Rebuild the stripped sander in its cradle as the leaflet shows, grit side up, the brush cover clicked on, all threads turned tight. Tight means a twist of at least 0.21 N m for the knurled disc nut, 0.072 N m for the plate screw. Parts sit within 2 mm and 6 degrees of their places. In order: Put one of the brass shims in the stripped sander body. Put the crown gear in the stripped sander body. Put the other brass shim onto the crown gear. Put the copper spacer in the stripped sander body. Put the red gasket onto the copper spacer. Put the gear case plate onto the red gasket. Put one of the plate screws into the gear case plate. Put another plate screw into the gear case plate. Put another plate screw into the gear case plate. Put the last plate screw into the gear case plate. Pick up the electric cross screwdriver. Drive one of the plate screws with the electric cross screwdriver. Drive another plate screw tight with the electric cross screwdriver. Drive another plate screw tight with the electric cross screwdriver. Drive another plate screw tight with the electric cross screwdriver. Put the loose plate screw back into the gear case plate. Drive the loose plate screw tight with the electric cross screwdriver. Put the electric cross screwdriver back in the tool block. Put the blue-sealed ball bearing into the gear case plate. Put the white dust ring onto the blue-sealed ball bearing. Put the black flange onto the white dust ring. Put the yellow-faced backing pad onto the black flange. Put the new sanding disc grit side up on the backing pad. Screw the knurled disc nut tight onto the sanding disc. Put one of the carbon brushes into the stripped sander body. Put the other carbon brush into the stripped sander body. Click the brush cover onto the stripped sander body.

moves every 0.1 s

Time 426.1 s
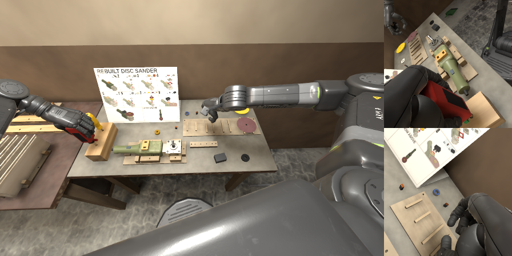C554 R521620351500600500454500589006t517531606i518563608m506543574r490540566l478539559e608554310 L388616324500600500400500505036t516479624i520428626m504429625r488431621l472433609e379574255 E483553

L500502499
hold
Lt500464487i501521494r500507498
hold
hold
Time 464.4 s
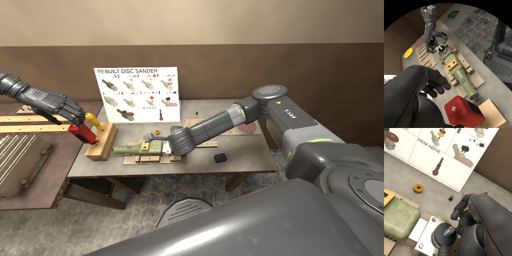C554 R480634325480598498497501600029t516516607i516577608m506543574r490540566l478539559e564574327 L388596324500600500400500505063t515492624i521415625m504414625r488414622l472412609e377565256 E483553

hold
hold
Rt501496505i500507503m500501505r500500501
Rt502483512i500524506m499513524r499500512l501498505
Rt501468511i503541503m498546540r497523541l499506529
Rt499458498i505539497m498577529r494565545l494540544
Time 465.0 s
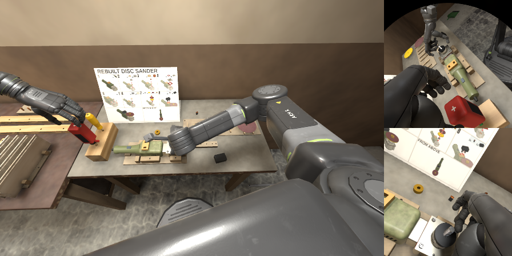C554 R480634325480598498497501600066t517499619i516603615m505558602r489542585l480538570e564574327 L388596324500600500400500505063t515492624i521415625m504414625r488414622l472412609e377565256 E483553

Rt495465488i505524494m499572507r498586522l488578523
Rt498480487i503512494r501560500l492574496
Rm500515493r503525492l496542482
Rr501511494l501514487
R502498500t500503502i500498502m500497502r500501501l504496503
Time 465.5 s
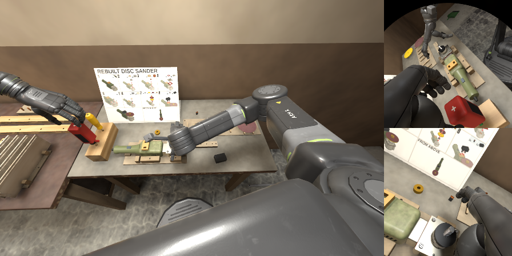C554 R480634325480598498497501600096t515464606i521630607m504630608r488628607l469621588e564574327 L388596324500600500400500505063t515492624i521415625m504414625r488414622l472412609e377565256 E483553

R509491506500501500500t500508507i500492507m500491508r500497503l503495505
R519486513500503499500t500510509m500493506r500497503l501501499
R532488524500505498500t500503502i500499500m500500499r500497502l500503497e531484499
R542497531500506498500t500498498i500499501m500498501l500499501e539485495
R548502536500507497500t500500499i500496503m500496504r500495504e543486492
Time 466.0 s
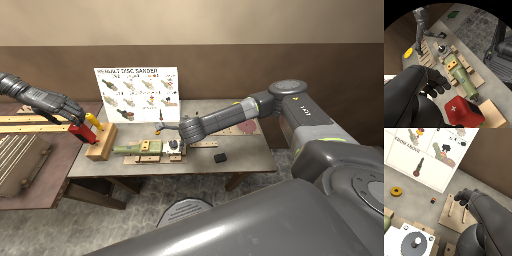C554 R490631333482598499502501600096t515470612i521624612m504624613r488623611l472618592e574569326 L388596324500600500400500505063t515492624i521415625m504414625r488414622l472412609e377565256 E483553

R550505536500507497500t500501501i500497503m500496503e543490488
R550504537500507497500t500502502i500496504m500496503e539488487
R549505537500507497500
R549504537500508497500t500502502
R548504537500508497500t500503502
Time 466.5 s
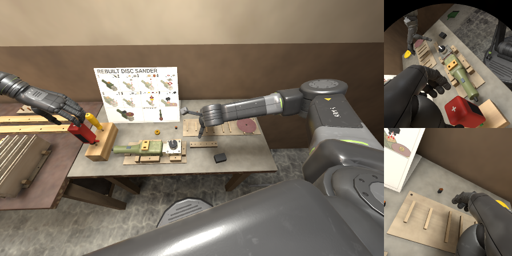C554 R513633350487599501514501599096t515473614i521619617m504618618r488619614l472615594e592564320 L388595324500600500400500505063t515492624i521415625m504414625r488414622l472412609e377564256 E483553

R548504537500508497500t500501501i500498501e525491487
R548505536500507497500t500502501i500499500e521491488
R549504536500507497500e518492489
R549504537500507497500i500501499e516496489
R549504537500508497500e513496491
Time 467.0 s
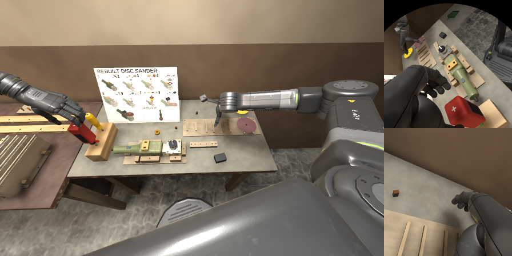C554 R536636368492600501526501597096t515476616i521617617m504618618r488619614l472615594e602560314 L388595324500600500400500505063t515492624i521415625m504414625r488414622l472412609e377565256 E483553

R548504536500508498500e510495493
R548503537500508498500
R549503537500507497500
R548503537500507497500
R548503537500507497500
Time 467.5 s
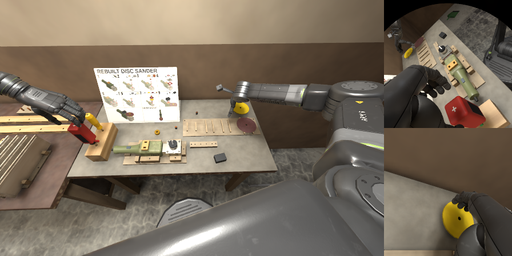C554 R559638386496600501537501593096t515476616i521618617m504618618r488619614l472615594e605559312 L388595324500600500400500505063t515492624i521415625m504414625r488414622l472412609e377564256 E483553

R548504537500508497500
R545505535499507497500e489502508
R536511527500506498500e488505508
R524515518e488507508
R512513507501502499500
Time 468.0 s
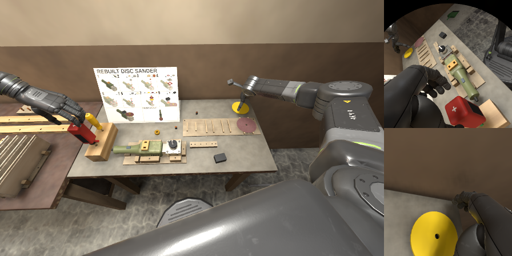C554 R578643401499600500546501589096t515476616i521618617m504618618r488619614l472615594e601562314 L388595324500600500400500505063t515492624i521415625m504414625r488414622l472412609e377564256 E483553

R504505502
hold
hold
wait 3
R499499499
R498499499
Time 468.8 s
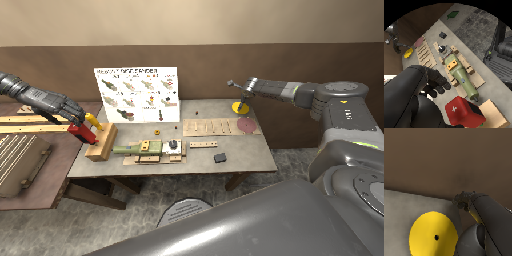C554 R579645402500600500547500588096t515476616i521618617m504618618r488619614l472615594e600562315 L388595324500600500400500505063t515492624i521415625m504414625r488414622l472412609e377565256 E483553

hold
hold
hold
R502512499
R503524500
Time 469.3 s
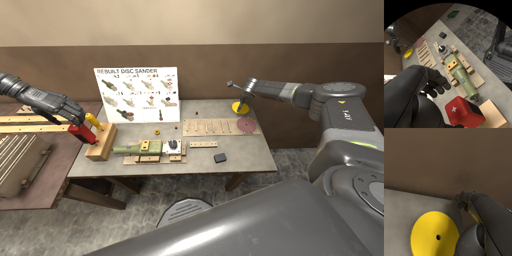C554 R579647402500600500547500588096t515476616i521618617m504618618r488619614l472615594e599563315 L388595324500600500400500505063t515492624i521415625m504414625r488414622l472412609e377565256 E483553

R502527499
R500519500500500500500
R500509499
hold
hold
R500498499
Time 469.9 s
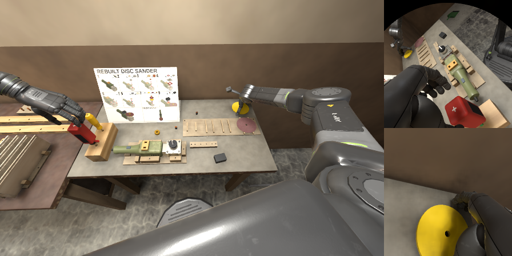C554 R579655402500600500547500588096t515476616i521618617m504618618r488619614l472615594e596568316 L388595324500600500400500505063t515492624i521415625m504414625r488414622l472412609e377565256 E483553

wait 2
Rt500501501i500497502m500498502r499497502l500497502
Rt500505503i500495503m500495503r499495504l500495504
Ri500495504m500495504r500495503l500495504
Ri500495503m500495503r500494503l500495504
Ri500494504m500495503r500494503l500495503
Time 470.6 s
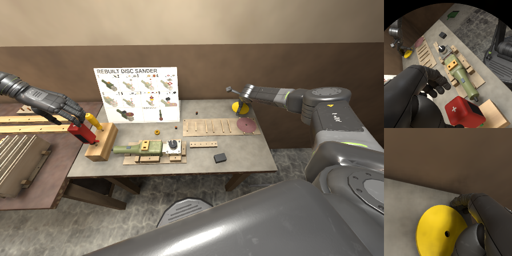C554 R579654402500600500547500588096t515481619i521613621m504613622r487613618l472609599e596568316 L388595324500600500400500505063t515492624i521415625m504414625r488414622l472412609e377565256 E483553

Rt500501501i500492504m500494503r500495503l500495503
Rt500502501i500493503m500495502r500496502l500495503
Rt500505502i500494502m500495501r500495501l500498502
Rt500505503i500501500m500495501r500495501
Rt500503502m500495500r500495500l500499501
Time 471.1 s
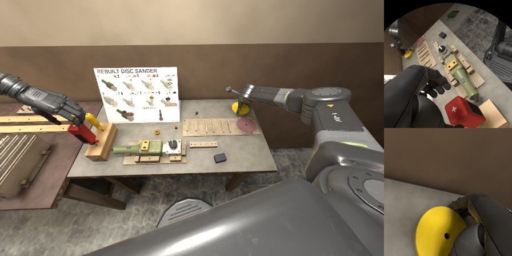C554 R579654402500600500547500588096t515484621i521604625m504605625r487606621l472604603e596568316 L388595324500600500400500505063t515492624i521415625m504414625r488414622l472412609e377565256 E483553

Rt500499499m500495500r500494500l500498501
Rt500505501i500499500m500499500r500497500l500497502
Rt500510503i500497501m500499501
Ri500497501
Rm500497501
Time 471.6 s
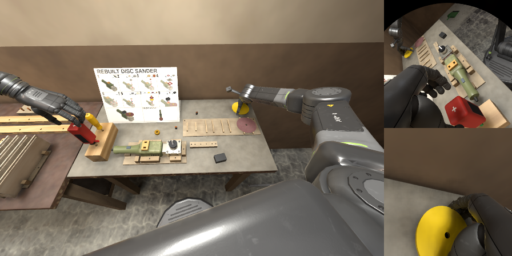C554 R579654402500600500547500588096t515486622i521606624m504605625r488600621l472600605e596568316 L388595324500600500400500505063t515492624i521415625m504414625r488414622l472412609e377565256 E483553

Rt500506502i500497501m500496500
hold
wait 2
R500496499
R499491498
R493481494500499500500
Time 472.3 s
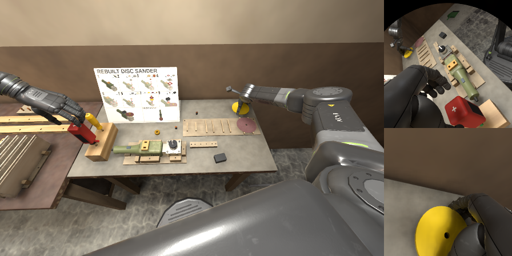C554 R579654402500600500547500588096t515486622i521605624m504604625r488600621l472600605e597567316 L388596324500600500400500505063t515492624i521415625m504414625r488414622l472412609e377565256 E483553

R484472488500498500500
R471468477500497500500
R461468469500496500500e513483494
R455471464500495500500e509486496
R453472463500495500500e505486499
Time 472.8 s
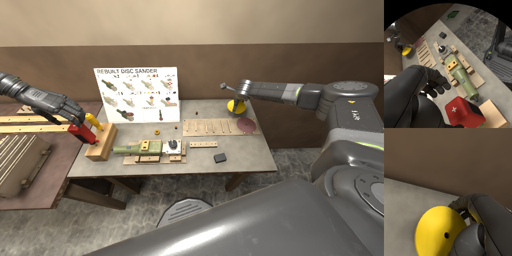C554 R566640391500600500543500590096t515486622i521605624m504604625r488600621l472600605e603560313 L388595324500600500400500505063t515492624i521415625m504414625r488414622l472412609e377565256 E483553

R453474463499494500500
R453475463499494500500
R453476463499494500500
R452477463499494500500
R451479462499493500500e485496511
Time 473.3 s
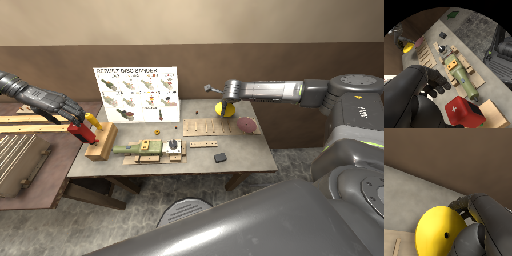C554 R546630376500600500535499594096t515486622i521605624m504604625r488600621l472600605e602557314 L388595324500600500400500505063t515492624i521415625m504414625r488414622l472412609e377564256 E483553

R451481462499492500500e482495513
R451484461499491500500e479496514
R451487461499490500500e476499515
R450489461500489501500e472499516
R450492461500488501500
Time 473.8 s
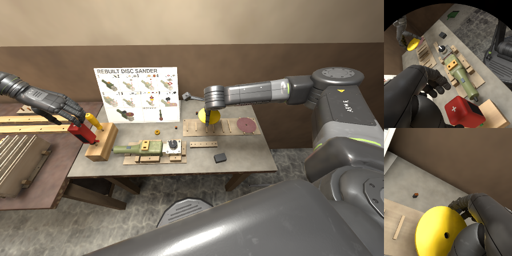C554 R520622356500600500520500598096t515486622i521605624m504604625r488600621l472600605e592556321 L388596324500600500400500505063t515492624i521415625m504414625r488414622l472412609e377564256 E483553

R450494460500487501500
R450497460499486500500
R451499461499485500500t499505501m501496501e459504514
R449499460499484500500e455504513
R450498461500483500500e455502511
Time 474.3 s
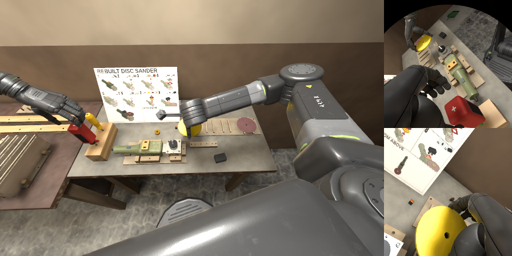C554 R496621338500600499496501600096t514486622i521605624m504604625r488600621l472600605e574558328 L388595324500600500400500505063t515492624i521415625m504414625r488414622l472412609e377564256 E483553

R452498461500482501500t500509503i500494502m500492500r500498500l501498501e456505507
R460501467500482501500r500496500l501496502e465504504
R471505475499485501500
R486505487499491500500
hold
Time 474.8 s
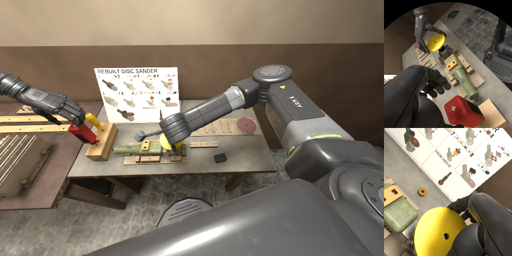C554 R479622324500600499472501596096t515485622i521603625m504602625r487597621l473596606e559560330 L388596324500600500400500505063t515492624i521415625m504414625r488414622l472412609e378565256 E483553

hold
R501499500500500501500
hold
hold
R502501501499500503500
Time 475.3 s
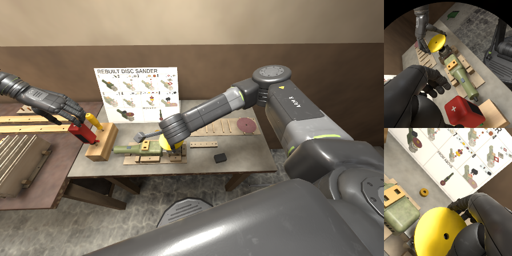C554 R478623324500600499471501596096t515485622i521603625m504602625r487597621l473596606e559560330 L388596324500600500400500505063t515492624i521415625m504414625r488414622l472412609e377565256 E483553

R503503503499500505500
R503505503499500505500
R502506501i499497501m500495501
R501505499
hold
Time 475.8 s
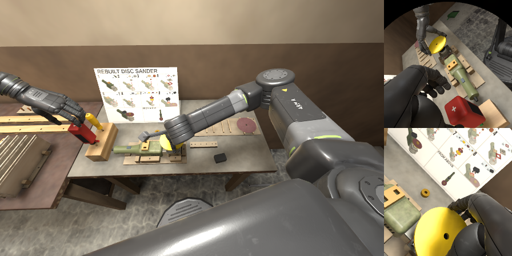C554 R479625325495600497471501596096t515485622i521604625m504602625r487597621l473596606e562563329 L388596324500600500400500505063t515492624i521415625m504414625r488414622l472412609e377565256 E483553

R500500499500500500500
R501499500
hold
R501501500
R501506499
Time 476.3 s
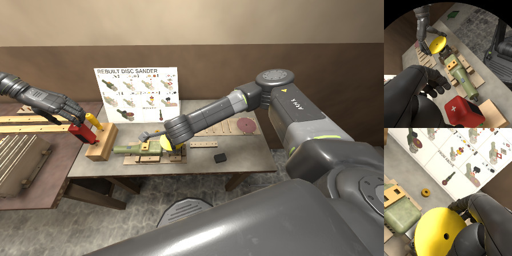C554 R479626325495600497471501596096t514485622i521603625m504602625r487597621l473596606e562563329 L388596324500600500400500505063t515492624i521415625m504414625r488414622l472412609e377565256 E483553

R501511499
R501513499
R501511500
hold
R501501499
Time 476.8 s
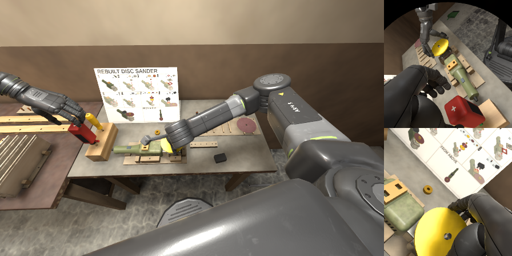C554 R479630325495600497471501596096t514485622i521603625m504602625r487597621l473596606e562566329 L388596324500600500400500505063t515492624i521415625m504414625r488414622l472412609e377565256 E483553

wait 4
R502499500
hold
hold
hold
R502500499t500505502i500499500m500497500
Rt499500500i500501500m500500501r500501500
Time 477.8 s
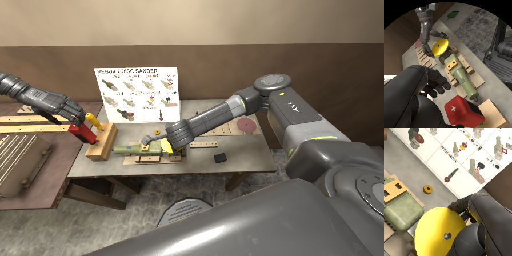C554 R479631325495600497471501596096t515484622i521603625m504602625r487597621l473596606e562566329 L388596324500600500400500505063t515492624i521415625m504414625r488414622l472412609e377565256 E483553

Rt500499500m500501500l500501500
Rt500499499i500502499m500502500r500502500l500502499
Rt500497499i500503499m500503500r500503500l500503499
Rt500497498i500505498m500503499r500503500l500504498
Rt500494496i500507496m500510495r500512498l499510494
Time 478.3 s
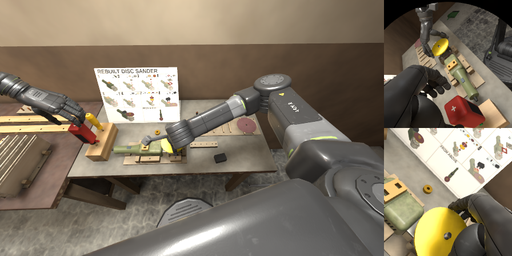C554 R479631325495600497471501596096t515481620i521605624m504605626r487601621l473599605e563566329 L388596324500600500400500505063t515492624i521415625m504414625r488414622l472412609e377565256 E483553

Ri500512493m500511494r500515495l499514491
Rt500498498i500511494r500513495
Ri501510494r500507496l500507495
hold
hold
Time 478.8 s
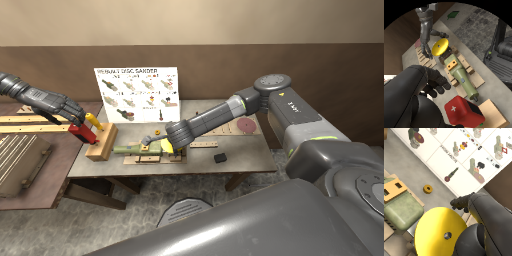C554 R479631325495600497471501596096t515477617i521615620m504616620r487617615l472614595e562566329 L388596324500600500400500505063t515492624i521415625m504414625r488414622l472412609e377565256 E483553

Ri500505497
Ri500504497
Ri500504497
Ri500504497
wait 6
R510492503500497500500t502502501i500502498m500498501r500498501l500499501e511489501
R521486507500493500500
R536489514501487499500
R548499518501483499500t499501500
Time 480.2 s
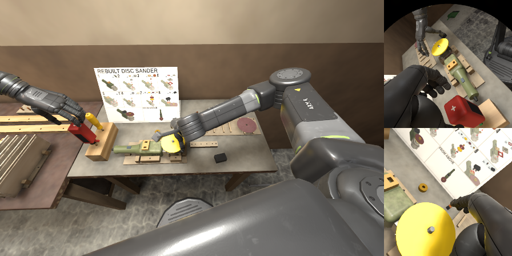C554 R488627329496600498460501592096t516479618i521613621m504615621r487615616l472613596e572561328 L388595324500600500400500505063t515492624i521415625m504414625r488414622l472412609e378564256 E483553

R555505521501480499500e571484477
R557507522501480499500t499500500e569481472
R556506522501479499500
R556507521501480499500
R556507521501480499500
